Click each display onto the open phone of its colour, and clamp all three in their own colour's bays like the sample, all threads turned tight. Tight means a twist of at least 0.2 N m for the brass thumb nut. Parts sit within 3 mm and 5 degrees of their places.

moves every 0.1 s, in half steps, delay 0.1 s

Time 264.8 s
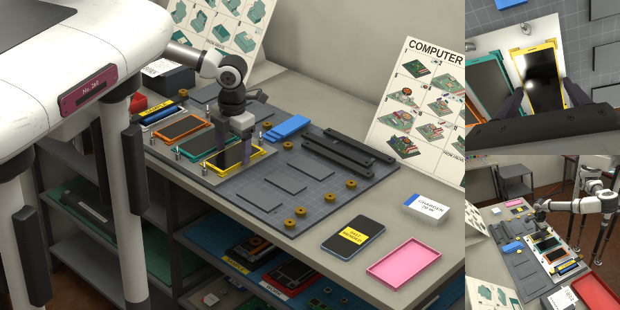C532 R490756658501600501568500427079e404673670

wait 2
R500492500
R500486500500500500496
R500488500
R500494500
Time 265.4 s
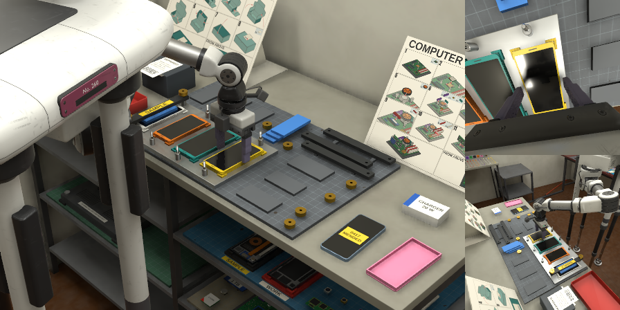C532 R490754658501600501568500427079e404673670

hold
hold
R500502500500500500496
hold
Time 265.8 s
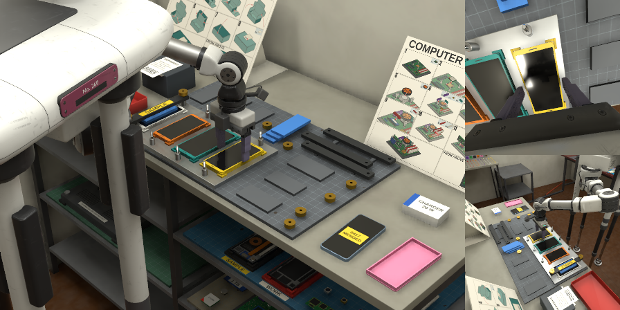C532 R490754658501600501568500427071e404672670

R500504500500500500496
R500506500
R500508500500500500496
R500510500
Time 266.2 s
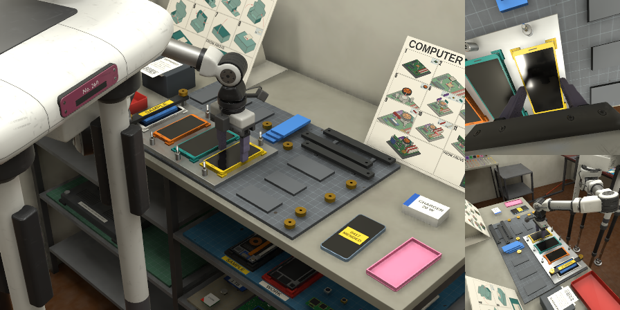C532 R490755658501600501568500427063e404673670

R500512500500500500496
R500514500
R500518500500500500496
R500522500
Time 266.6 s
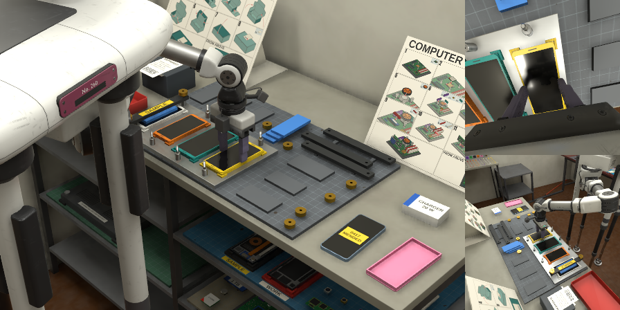C532 R490755658501600501568500427058e404673670

R498522500500500502496
hold
R500520502500500500496
hold
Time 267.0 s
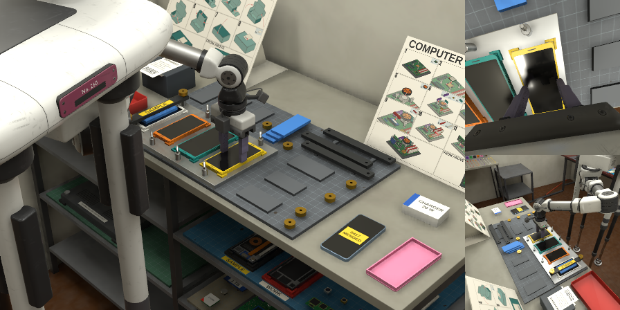C532 R490755658500600501568501427055e405673671

R498520501500498500496
hold
R498520501500500502496
hold
R498520501500500500496
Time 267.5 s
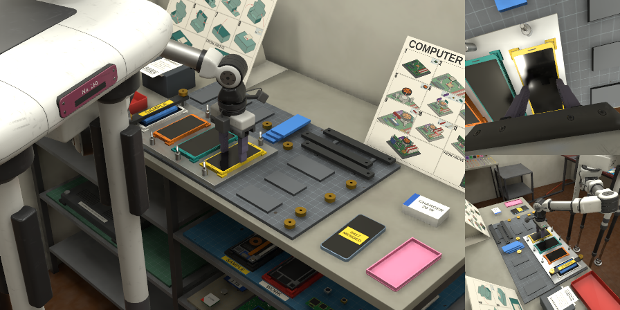C532 R490755658501600501568500427053e404673671

hold
R498512501500500500496
R498490501
R501466502500500502504
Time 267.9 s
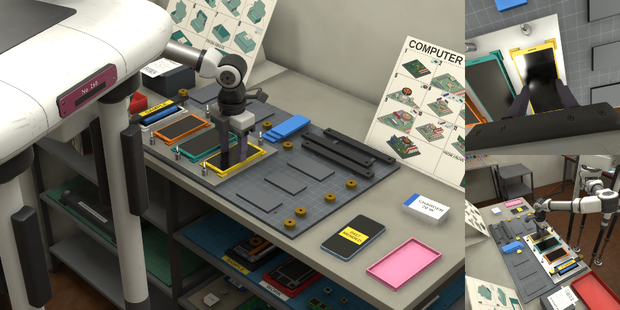C532 R490755658501600501568500427049e404673670

R510440509
R526436522500498500500
R551458547
R571480566500498500500
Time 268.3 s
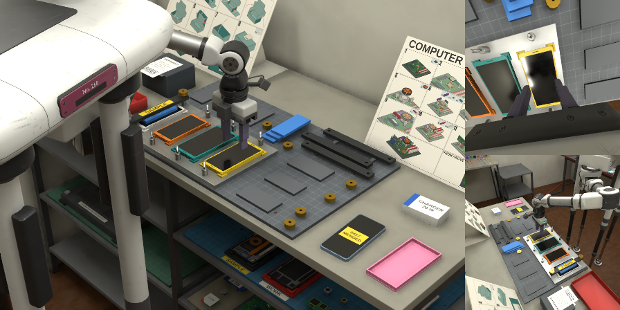C532 R492746660500600501568500427050e405668670

R581494574
R581500574500498500500
R581502576
R579502574
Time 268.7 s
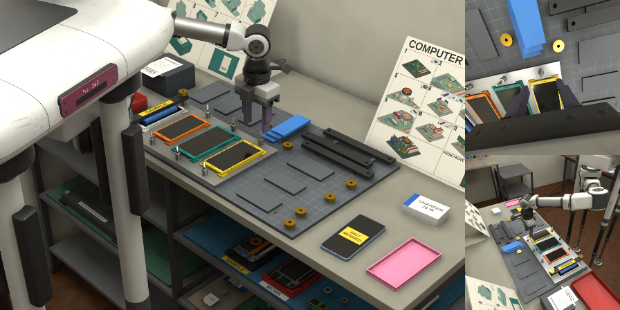C532 R507743674500600500569500428053e419670672

R576502571502498499500
R568504563
R558512552502498500500
R544522541
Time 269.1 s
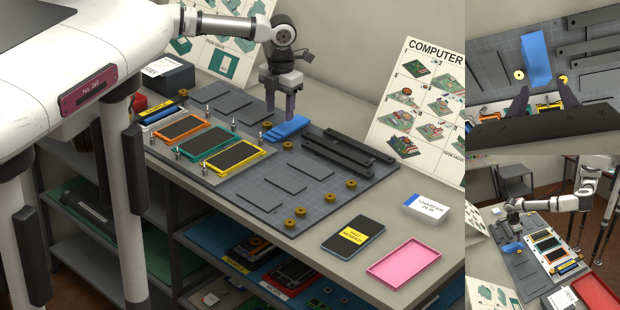C532 R524744689500600500570500429053e438675672

R527532527
R513534513
R505526505
R502518500
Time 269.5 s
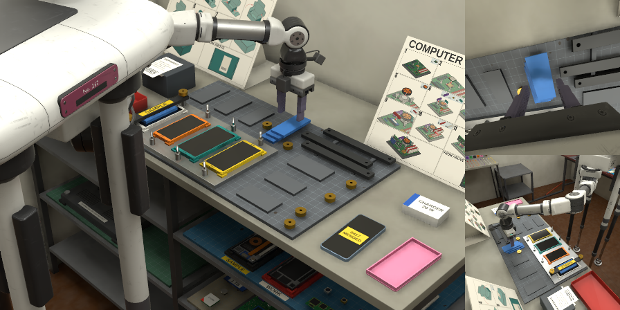C532 R529749694500600501571501429053e443678671

R500510500
hold
hold
R500510500500498498500
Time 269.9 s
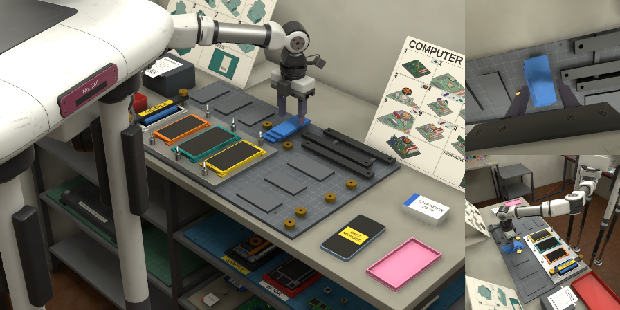C532 R529751694500600501571501429053e443680671

R498520501
R498524501
R500518502
R500514500
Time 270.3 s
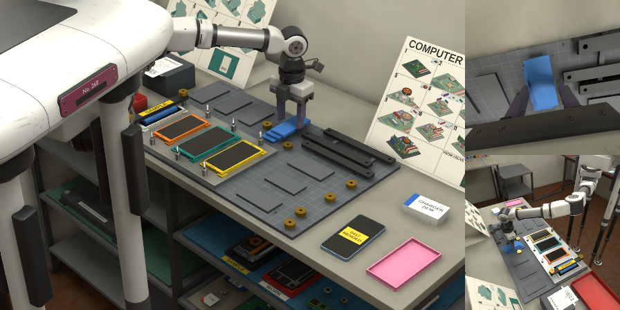C532 R529755694501600501571500430053e442681672

R500512500
hold
hold
hold
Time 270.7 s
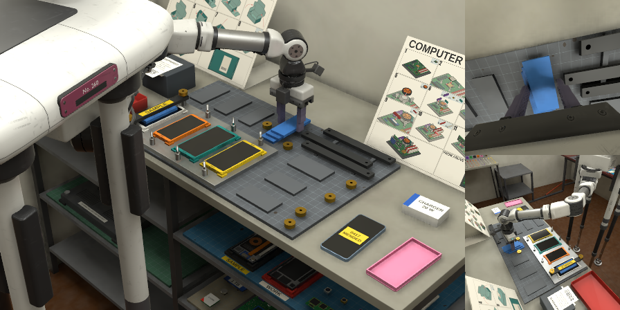C532 R529756695501600501571500430053e443682672

R500500498498500500496
hold
hold
R500500500500500500496
hold
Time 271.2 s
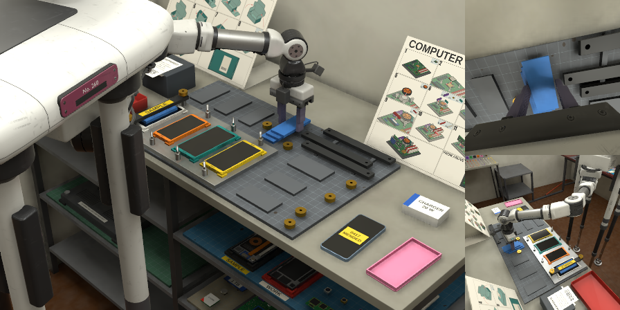C532 R529756694501600500571499430046e443683672

R500500500500500500496
hold
R500500500500500500496
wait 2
R500488500500500500505
R498472501
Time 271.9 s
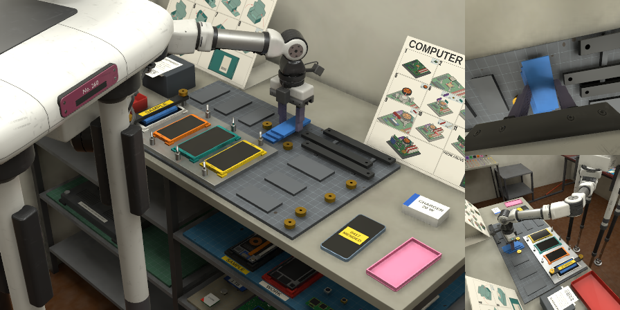C532 R529756694501600500571499430045e443683672

R494448501
R484434500
R451442501
R416464501500500500500
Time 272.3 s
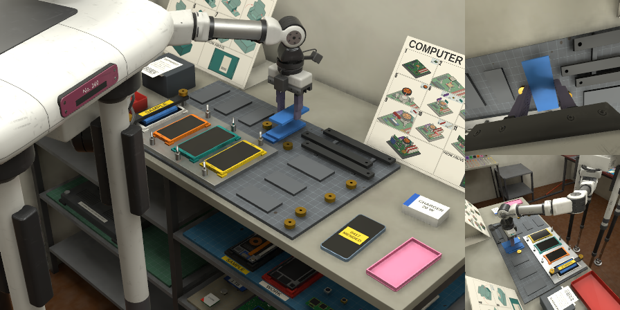C532 R526746694501600500571499430045e440678672

R393484502
R387494500e389492501
R387500500
R387502500500502502500
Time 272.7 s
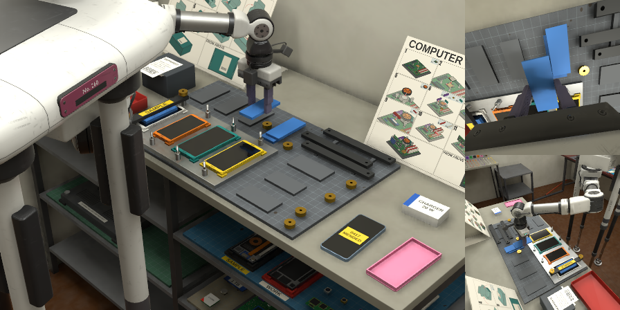C532 R505743694501600501571500430045e421673673

R387502500
R387500498
R389500501498502500500
R391500501
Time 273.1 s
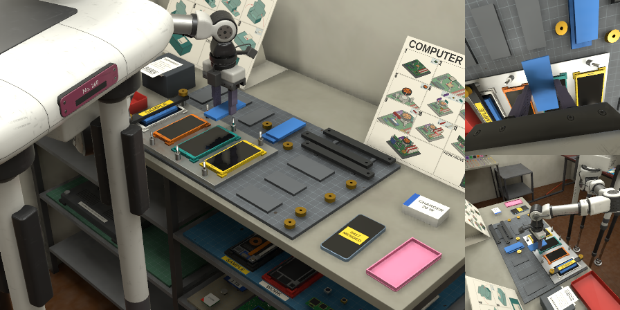C532 R480743694501600501570500429045e394671667

R395500500
R403502500
R422516500500502502500
R443532499
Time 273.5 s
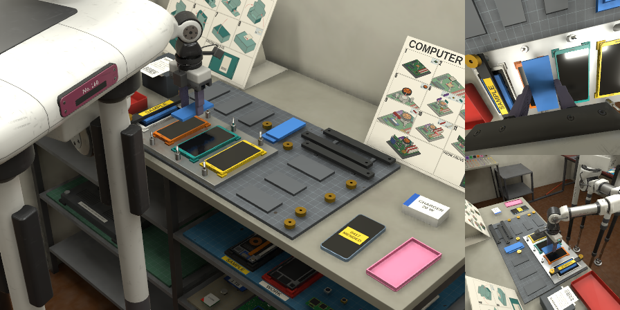C532 R462743694501600501570500428045e381670661

R467540501
R485540501
R496530499
R500522500
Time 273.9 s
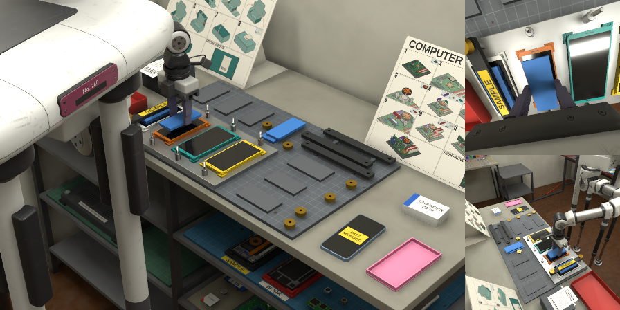C532 R456751694501600500569500428045e375673658

R500510500
hold
hold
R500502500
R500508500
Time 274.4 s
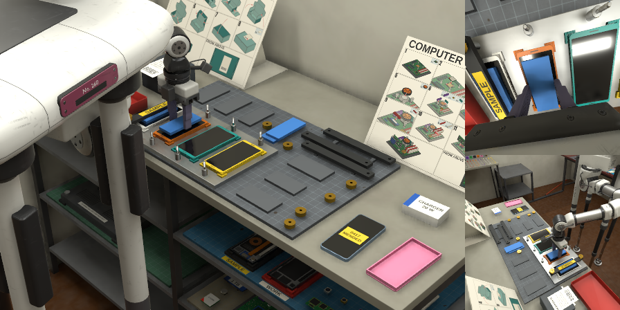C532 R456753694500600500569500428045e375675659

R500510500
R502508500500502500500
R500504500
R500502500
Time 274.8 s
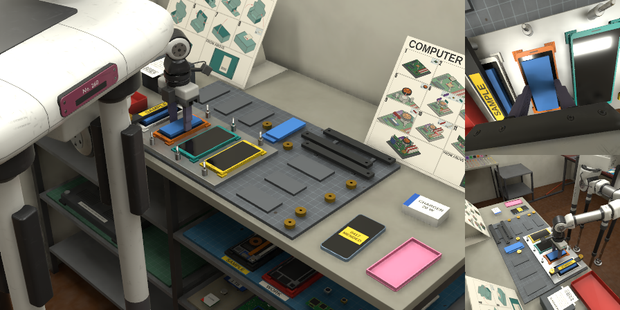C532 R456755694500600500569500427045e375676659

hold
hold
R500500500500500500510
R500500500500500500508
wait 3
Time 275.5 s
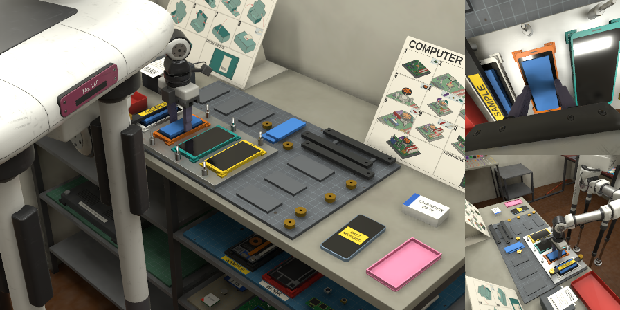C532 R456755695500600501569500427055e375676659

hold
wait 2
R500488500
R502472499
R515448499
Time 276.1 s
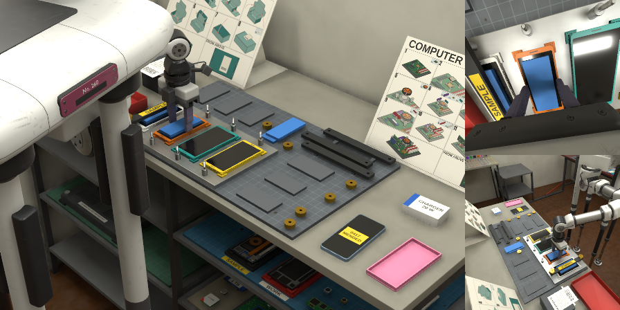C532 R456754694500600500569500427053e375675659

R533438499
R568452499
R599478498500498500500
R617494499
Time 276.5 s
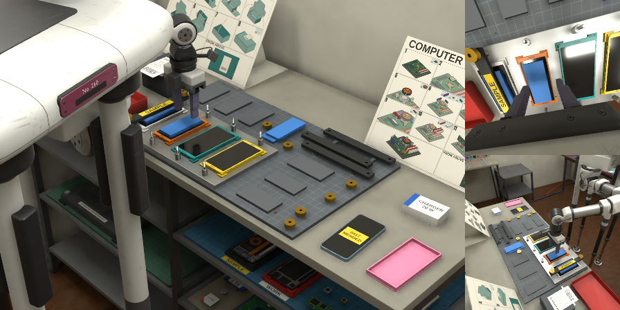C532 R465743694501600501569500427053e385670663

R619500499
R617500499
R617500499
R618500497
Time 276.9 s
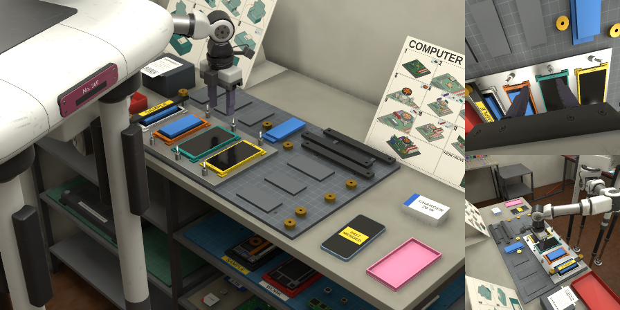C532 R486743694500600500569500428053e401671669

R617500499
R613500498
R607502498
R591512499502498499500
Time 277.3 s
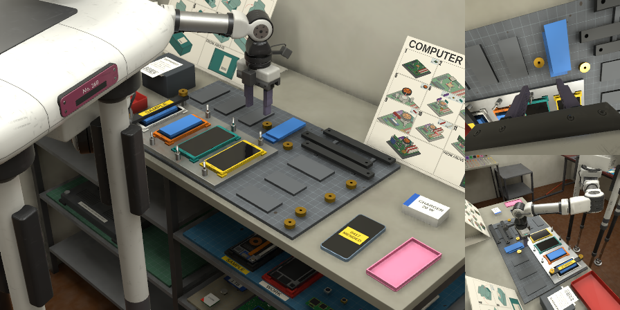C532 R513743694500600500569500428053e428674673

R572524500
R543536500
R520542501
R506534501
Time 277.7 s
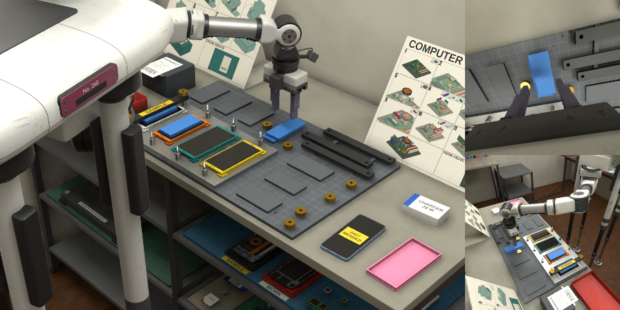C532 R525747693501600501570500429053e438677672

R500522500
R500512498
hold
R500500500
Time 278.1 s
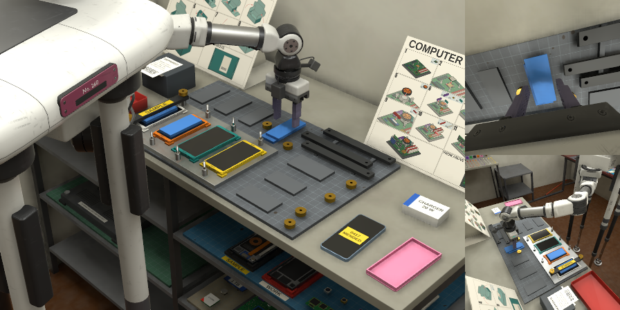C532 R526753693501600501570500429053e439680672

hold
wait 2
R500510502
R500520502
R500526502498500500500
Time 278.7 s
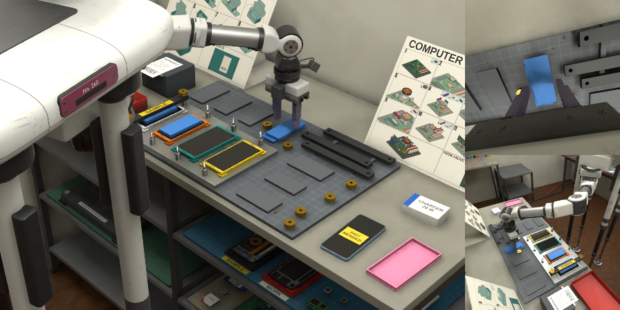C532 R526754694501600501570500429053e439680672

R500520500
R500516500
R500512500
R500508500
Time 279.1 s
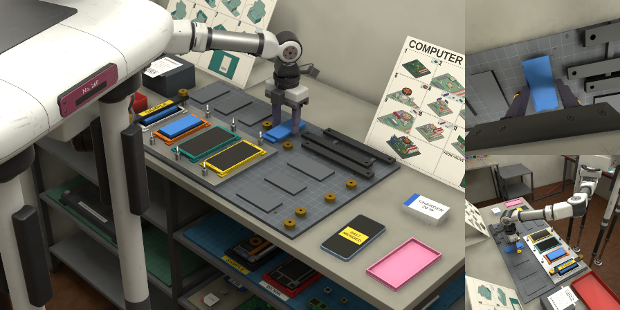C532 R526758694501600500570499429053e439683672

hold
hold
R500500500500500500496
hold
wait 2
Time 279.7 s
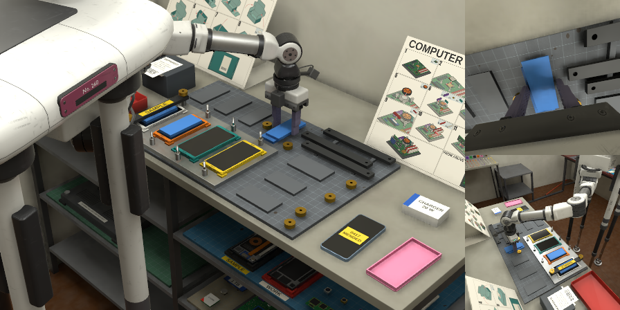C532 R526758694501600500570499429051e439683672

R500500502500500500496
hold
R500500500500500500496
hold
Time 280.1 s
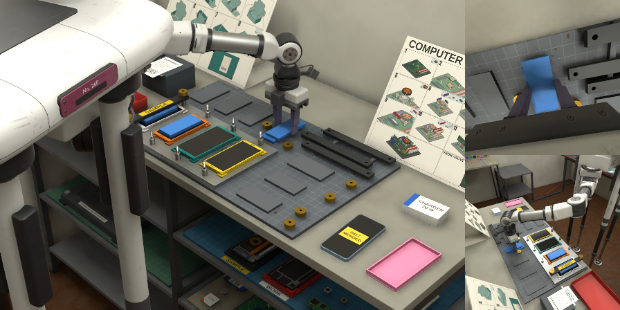C532 R526758694501600500570499429045e439683672

R500500500500500500496
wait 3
R500486500
R500472500
R498448500
R493434496
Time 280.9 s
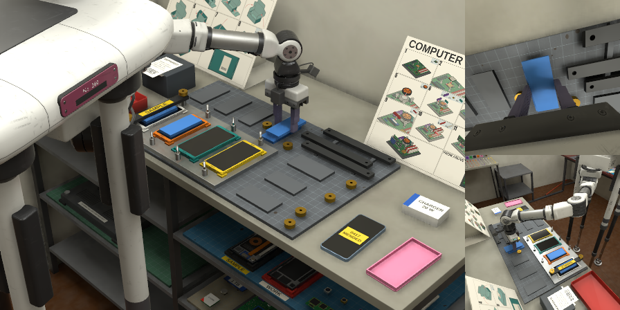C532 R526756694501600500570499429045e439682672

R465434490
R435450479
R410472471e405476503
R401490469e398486499
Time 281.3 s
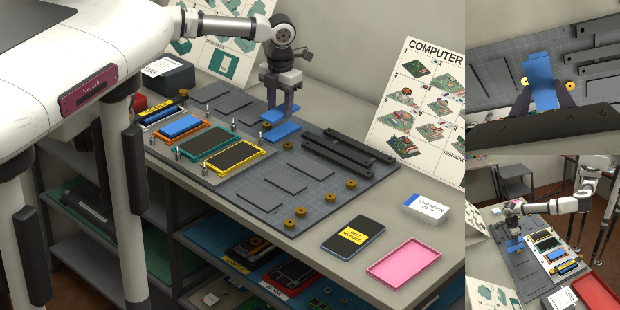C532 R519744692502600501570499428045e431674672

R397500468498502501500
R397500466
R397500466
R399500466
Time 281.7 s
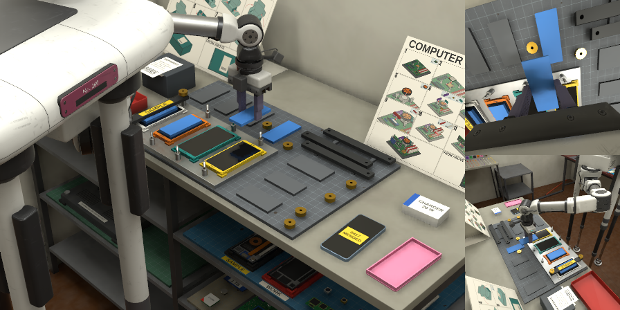C532 R499743685501600500569499428045e410671671

R404502470
R414506472
R433518478
R453532483500502500500
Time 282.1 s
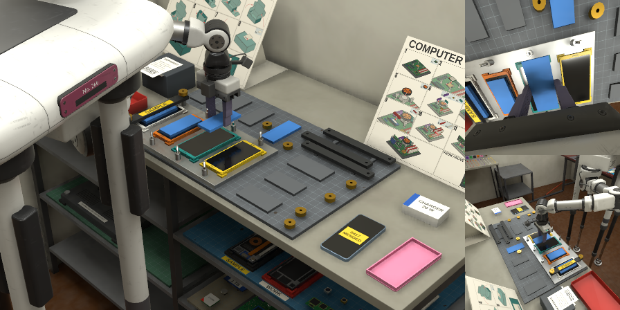C532 R478743678501600500569499428045e389669665

R474540490
R489538495
R496530499
R500520500
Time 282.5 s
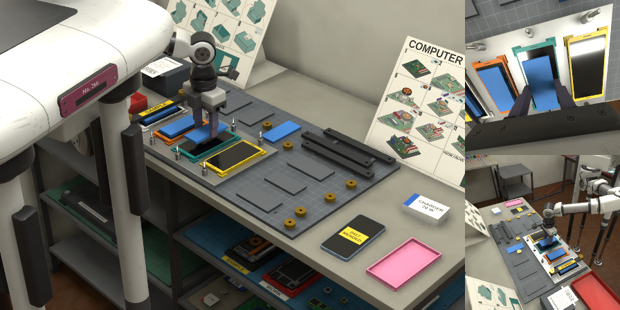C532 R473751676501600500569499427045e386672664

hold
hold
hold
R500506500
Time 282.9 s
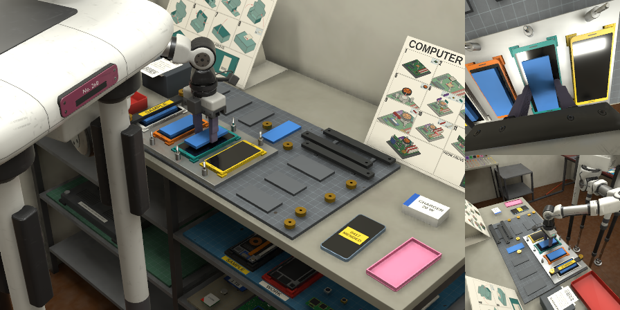C532 R473753676501600500569499427045e386673664

R500510500
R500512500
R500508500
hold
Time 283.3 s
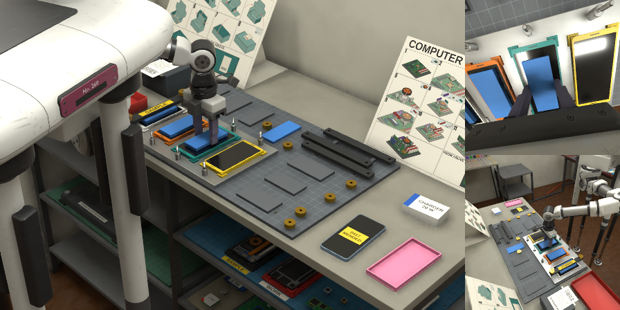C532 R473755677501600500569499427045e386674664

R500502500
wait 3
R500500500500500502510
R500500500500500502508
hold
